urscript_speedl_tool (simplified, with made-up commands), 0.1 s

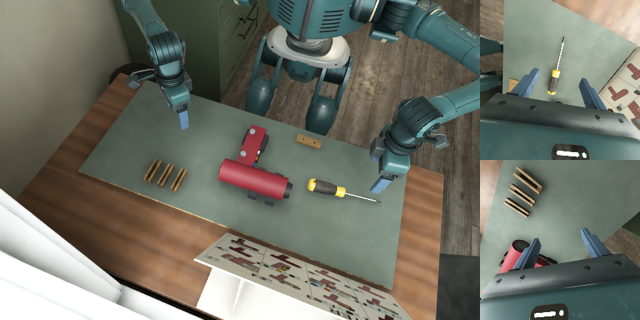R -142 684 572, 0 100 0, -48 0 88, 80. L 352 683 399, 0 100 0, -23 0 -97, 80. Base. Camera 839, 3 85 53, 100 -3 0

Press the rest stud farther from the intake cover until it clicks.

halt
